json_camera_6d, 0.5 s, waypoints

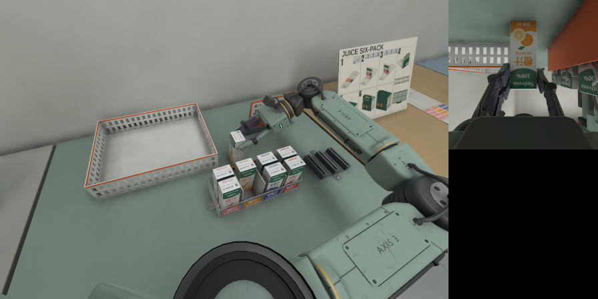R 53 -33 570, -82 54 17, 33 70 -63, 47. Base. Head 15 48. Camera 1324, 0 -67 -74
{"arm": {"position": [0.053, -0.033, 0.570], "rotation": [0.462, 0.464, 0.756, 0.334, 0.699, -0.632], "gripper": 0.047}, "base": [0.000, 0.000, 0.000], "head": [0.260, 0.836]}

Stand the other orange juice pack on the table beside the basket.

{"arm": {"position": [0.053, -0.033, 0.569], "rotation": [0.469, 0.454, 0.758, 0.339, 0.700, -0.629], "gripper": 0.060}, "base": [0.000, 0.000, 0.000], "head": [0.260, 0.834]}
